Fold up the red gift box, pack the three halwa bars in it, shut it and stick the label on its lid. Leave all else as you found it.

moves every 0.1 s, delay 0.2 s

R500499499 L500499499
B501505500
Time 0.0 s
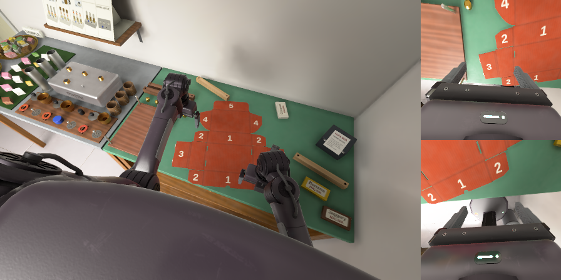C560 R541674302500600500593500464110e554624212 L471670373500600500593500464110e453619284

B504516500
B507530501
B509539501
B509540501
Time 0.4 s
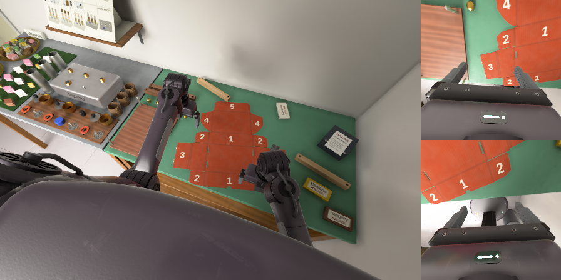C559 R540674303499600500593501464110e551624215 L470669374499600500593501464110e450619286

B507533501
B504520501
hold
R508500493
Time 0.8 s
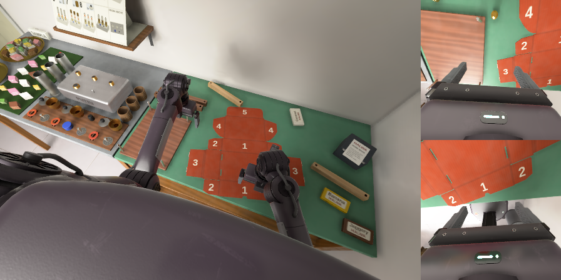C560 R542674301501600499593499464110e557624210 L472671372501600499593499464110e457619281

hold
hold
hold
hold
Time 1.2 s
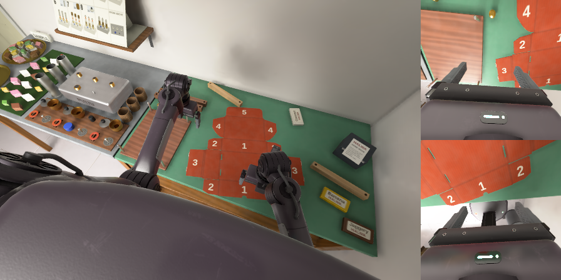C559 R540674303500600500593500464110e552624214 L471669373500600500593500464110e451619285

hold
hold
hold
hold
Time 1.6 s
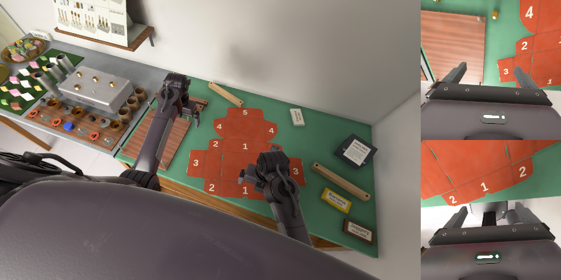C560 R541674302500600500593500464110e554624212 L471670373500600500593500464110e454619283

R506501507502499500460 L505501498500499500460
R512502518505498500460 L510504498501497499460
R521503530508496500460 L518508496501495498460
R529505539510495499500 L526511493501493497460
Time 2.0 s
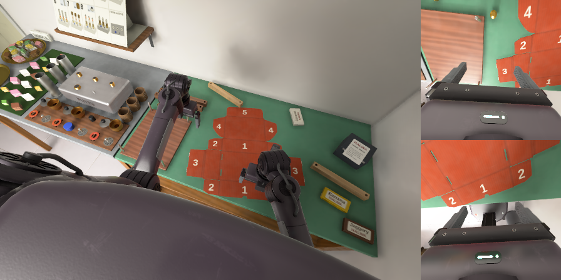C560 R543675306500600503594501465110e553624214 L473670373501600500594499466107e454619284

R533505543512495499460 L532512491502492497460
R534505544512494500464 L535513491502491497471
R534505544512494500500 L536514491502491496500
R533505545513494499500 L534514492502491496500
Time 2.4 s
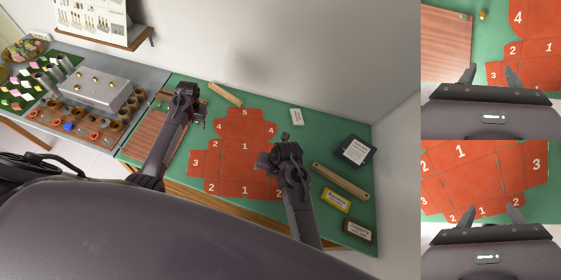C560 R557678325500598519596505473057e553624223 L486676370505600502597496477051e458620281

R533505545513494499500 L529515493502493497500
R533504544512495500500 L522518495501494498500
R532505543512495500500 L514523496501496498500
R530507540511495499500 L508528498501498499500
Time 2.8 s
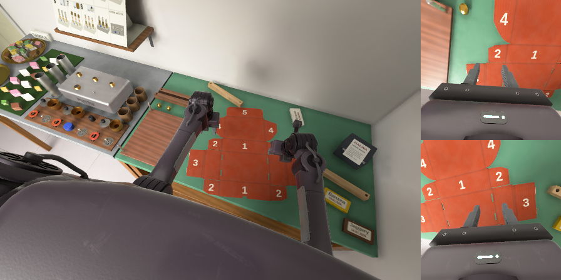C560 R571680345498593536598509483050e555621236 L499684367509599505599492489049e462619279

R522515529509496499500 L503533498
R514524518506498499500 L501535498
R507538507 L499532498
R502545501 L499525499
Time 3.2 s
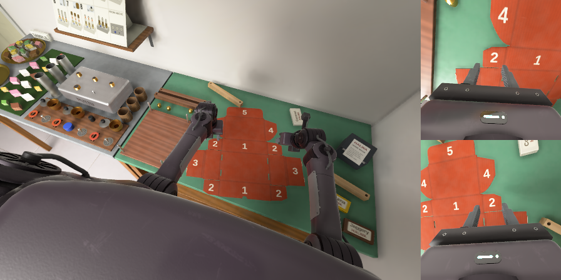C560 R581687358496588547599510490050e561617247 L501698366509599506599491490049e465618281

R500541498500500500500 L499518499
R500531498 L499513499
R499521498 L499510499
R499514497 L499507499
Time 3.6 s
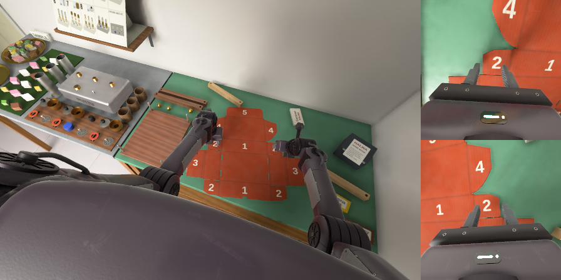C560 R582705359496588548599510491050e565611256 L501708366509599506599491490049e466616285

R499506497 L499504498
hold
hold
R498501497 L502501499
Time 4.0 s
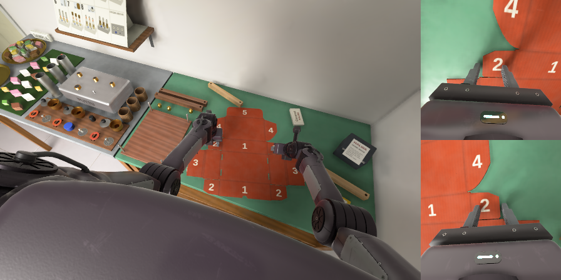C559 R582708361496587548599509490049e566608263 L501709368509599507599491490049e467615288

R496499497 L504499499499500499500
R494499498 L507498498
R492499496 L508498498
R493499489496502502500 L505499498500503499500
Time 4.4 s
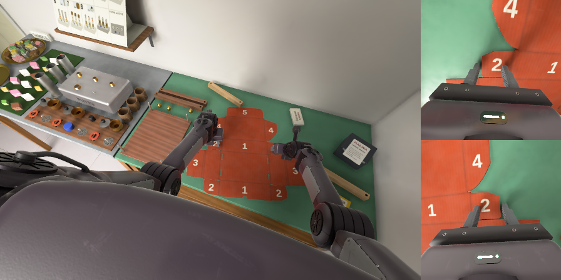C560 R581708360497588547599509490050e565609260 L502709367509599506599491490050e467615287

R495500479490505503500 L505498497501506499500
R496500473486507503500 L508498496501509499500
R496501469485508504500 L510499495500511499500
R496501467485508505500 L512499494500512499500
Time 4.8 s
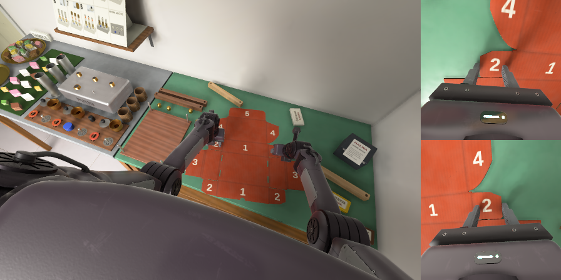C560 R581708353498593537598509482051e563613255 L504709366509599506598492483051e467615287

R496501467484508506500 L513498493500512499500
R496501471486508505500 L512498493500511499500
R495501476489506505500 L510498495500508498500
R494500485493503504500 L507499496
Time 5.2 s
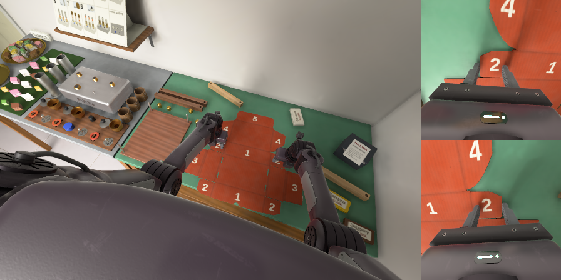C560 R581709340496599516594509468051e562614252 L507709365509599504594492468051e467615288

hold
R495500497 L504498496499501499500
hold
hold
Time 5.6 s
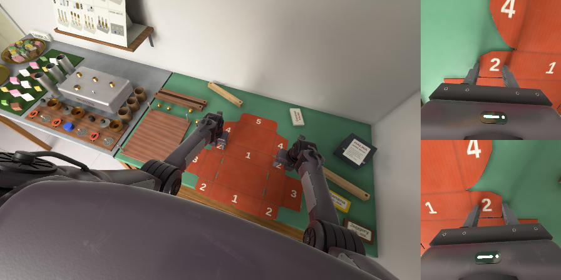C560 R581709337495599511593509464051e562615252 L508709364510599504593492465051e467615288

L504499497
Le498498506
Le492498509
Le491497511
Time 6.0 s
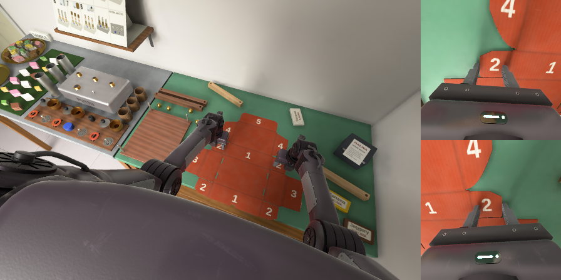C560 R581709337495599510593509464051e562615252 L508709364510599504593492465051e466615288

Le492495513
Le492494514
Le494493515
Re505496504
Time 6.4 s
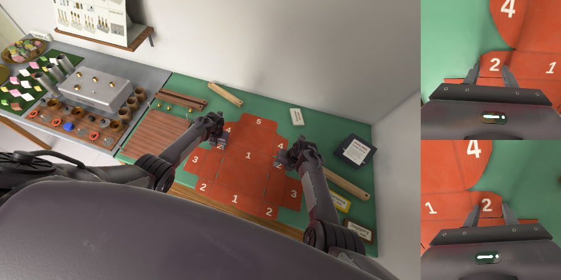C560 R581709337495599510593509464051e562615252 L508709364510599504593492465051e461614292

Re511495504
Re514495505
Re514494506
Re513493507
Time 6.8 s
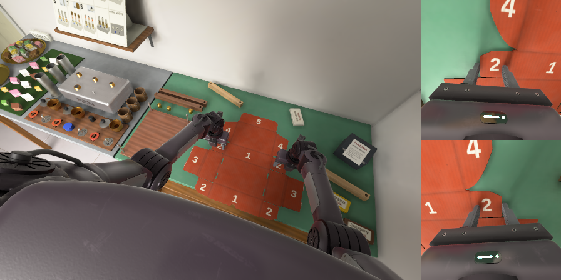C560 R581709337495599510593509464051e565614252 L508709364510599503593492465051e460613294

R496501499 L504499497
L505500497
R492501501 L508500496
R489501502 L512499495
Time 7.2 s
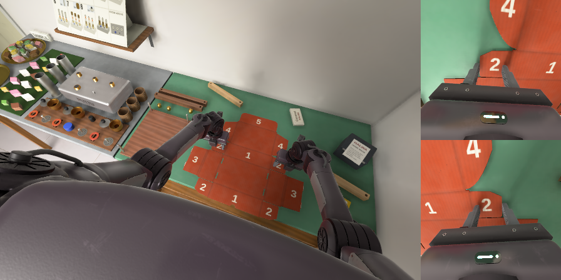C560 R581709337495599510593509464051e569613253 L508709365510599503593492465051e460613295

R488497503 L513495495
R487492502 L513490494
R486485503501499503507 L514484493500501497507
R483480504 L516481492
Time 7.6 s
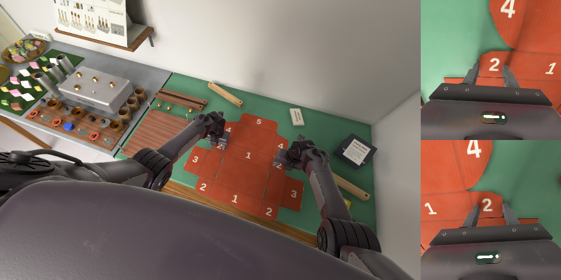C560 R580708336496600509593507464053e568613252 L508708364508600504594494465053e460613293

R478477506502499505500 L521479490499501494500
R474478508503499507500 L525479488497501492500
R467481510506499513500 L532480486495501486500
R462484512508500520500 L536485484493501481500
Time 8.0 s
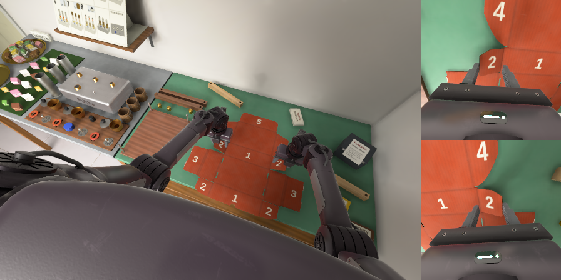C559 R577698339495599509593508464053e567615251 L513697364510599504593492465052e460615291

R460495513509500523500 L538496484491501478500e517499497
R461507513508500522500e490496512 L537507484491501478510e514495505
R465520511506499519500e498493514 L533519486492500481500
R473530508504500514500e504491515 L525529489494500486500
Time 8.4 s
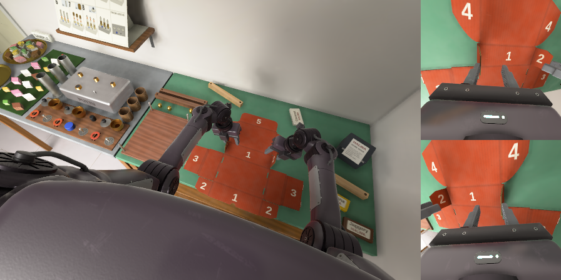C559 R562690347468592521587537467048e560615256 L529690360537593494586463466048e468615292

R482522508504500508500 L519522494498500492500
R490516500 L509516493500500497490
R496502495 L501500493
R499487495500500499500 L497483496501500500500
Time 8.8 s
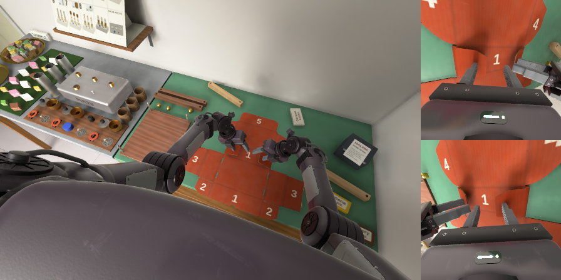C560 R553702347456586524581550469050e561611257 L536702353548587488581451469060e469611292

R502473496 L495470499501500502500
R504465497499500498490 L494464499501501503500
R503471497500496497500 L492474492505506504500
R499484496503491497500 L490490482509511505500
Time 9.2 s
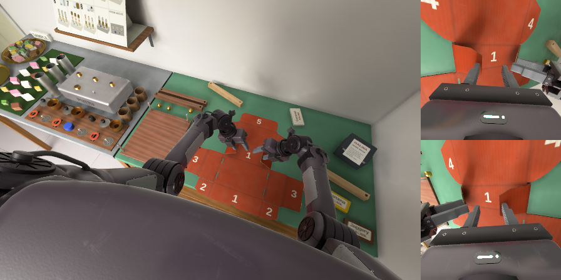C560 R555692347458587524582548469050e558614254 L534691354546588490582453467050e469614287

R496496493506484496500 L486501471514518507500
R494503491508476494500 L483505462519524509500
R492506489509472493500 L482507457521527510500
R492506489510470492500 L483507456522528510500
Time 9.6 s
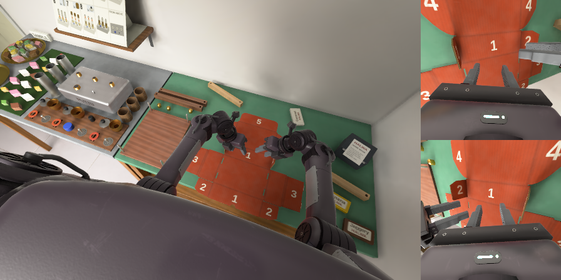C560 R553689344458589521590544493040e558615252 L528689343535594499574472439050e459621274

R492507490510470492500 L484507457522528510500
R493507491510470493500 L485508456521528511500
R493507491510471493500 L485508456521527510500e449485518
R493508490510472493500 L486507457521527510500e460484520
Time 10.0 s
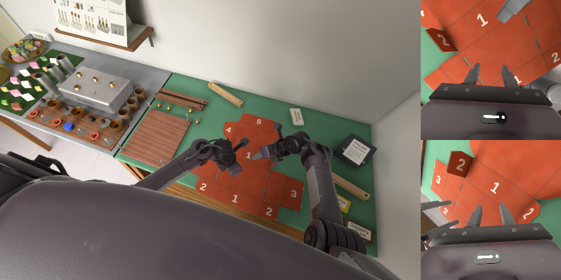C560 R550692341461591516586531540040e563614253 L521692325523596519543507410050e432621272

R493507490510473493500 L487506458520526509500e475485522
R493506490509473494500 L487506460519524509500e489488523
R494506491509474494500 L487506462518523509500e502494519
R494507492509474493500 L488507464518523509500e512499514
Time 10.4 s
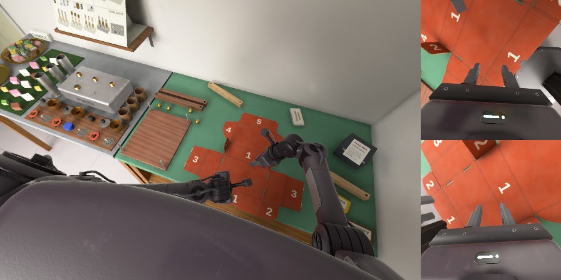C560 R547696337464592513564514576040e567614251 L515695307521590539503539408050e420614282

R495512493507478494500 L491509473515518507500
R497520496505487497500 L496512488510511504500
R498524497502494499500 L501516501505505502500
R499522498 L505519508501502501500
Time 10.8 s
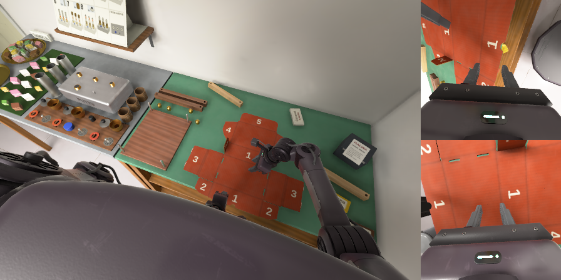C560 R545702334468594513538501593040e569614251 L512700297524582552475557422050e425614287

R499517497 L506520510
R498513494 L505518509
R498511493 L503513507
L502506504
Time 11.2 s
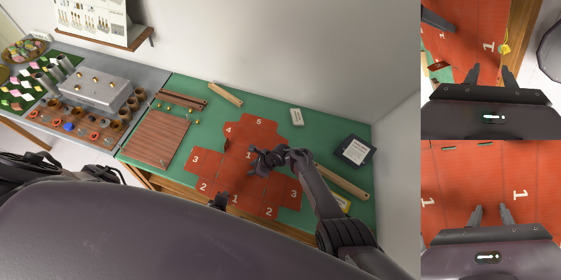C560 R545709335467594513536500593040e568613254 L514708301524582552473557423050e428616285

hold
hold
hold
hold
L500492502
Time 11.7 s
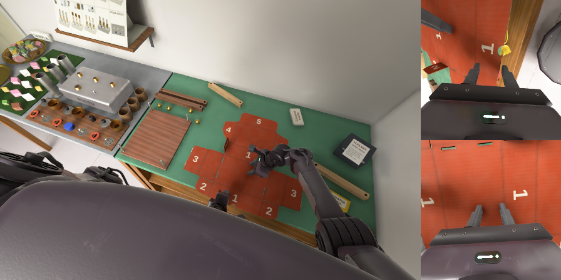C559 R545709335467594513536500593040e568612255 L514710303525582552473557422050e429617285

L501484504
L501480505
L502478507
L504474512
